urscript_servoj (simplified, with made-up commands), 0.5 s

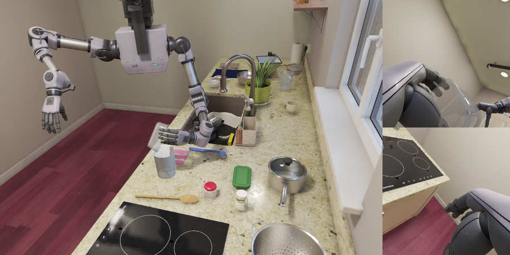R joints -29 114 127 42 -34 79, 489 -386 1260, 0 0 -100, 100 0 0, 96, tips 15 -12 123, 26 105 124, 5 106 125, -16 106 122, -40 102 103. L joints 9 13 80 128 -73 -24, 466 97 1167, -25 -95 18, -89 15 -43, 77, tips 16 -1 125, 25 -94 126, 5 -90 125, -15 -92 122, -37 -88 109. Torso joints 751. Base. Camera 1605 217 1836, -86 2 -50, 5 100 -6
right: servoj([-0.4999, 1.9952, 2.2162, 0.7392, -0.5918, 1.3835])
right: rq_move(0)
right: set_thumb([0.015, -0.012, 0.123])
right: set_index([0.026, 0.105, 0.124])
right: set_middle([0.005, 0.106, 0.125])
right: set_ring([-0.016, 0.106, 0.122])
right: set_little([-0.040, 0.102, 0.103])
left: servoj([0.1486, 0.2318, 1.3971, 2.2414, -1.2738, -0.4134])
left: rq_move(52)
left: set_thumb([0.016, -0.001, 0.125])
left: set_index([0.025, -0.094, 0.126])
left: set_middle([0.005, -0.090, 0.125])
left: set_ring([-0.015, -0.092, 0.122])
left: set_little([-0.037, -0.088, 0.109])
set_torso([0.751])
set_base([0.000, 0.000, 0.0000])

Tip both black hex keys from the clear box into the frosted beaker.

right: servoj([-0.5001, 1.9961, 2.2157, 0.7395, -0.5909, 1.3839])
left: servoj([0.1676, 0.2280, 1.3185, 2.3011, -1.3079, -0.4270])
left: rq_move(91)
left: set_thumb([0.017, -0.022, 0.125])
left: set_index([0.025, -0.085, 0.127])
left: set_middle([0.005, -0.083, 0.124])
left: set_ring([-0.015, -0.089, 0.122])
left: set_little([-0.037, -0.088, 0.110])
set_base([0.000, 0.000, 0.0001])
